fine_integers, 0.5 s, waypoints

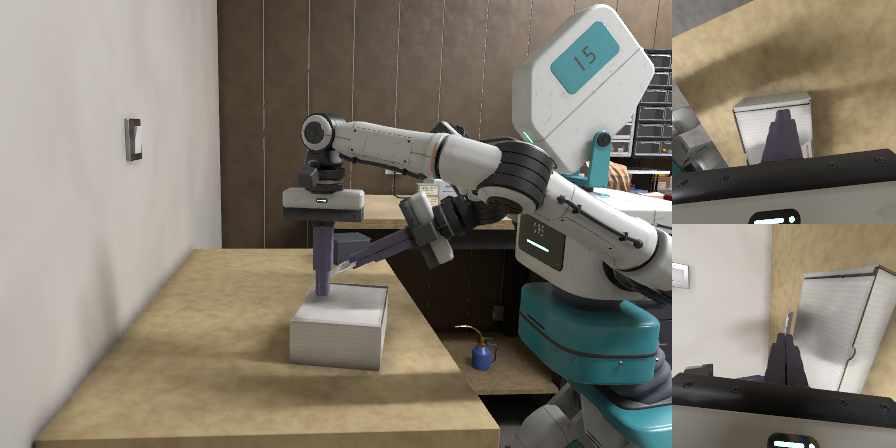R 513 50 163, 86 -22 -46, -46 9 -89, 0. L 579 145 139, 0 0 -100, 99 -17 0, 0. Base. Camera 603 1004 404, -5 -98 -18, -100 5 2
51294,4971,16261,-14114,17616,-10887,15,57870,14543,13886,24045,20205,-29,0,0,0,0

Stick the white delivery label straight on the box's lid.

48603,5480,11320,-14120,17609,-10890,0,57431,5500,11909,24212,20027,-47,0,-10,-2,-4
